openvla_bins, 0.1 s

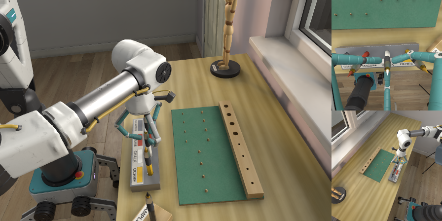R -55 99 787, 8 76 65, -48 60 -64, 26, tips 0 -19 167, 17 10 167, -17 11 168. Base. Camera 1411, -8 -76 -65

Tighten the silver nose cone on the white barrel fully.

128 130 129 128 128 128 36 128 129 129 128 128 128 128 128 128 128 128 128
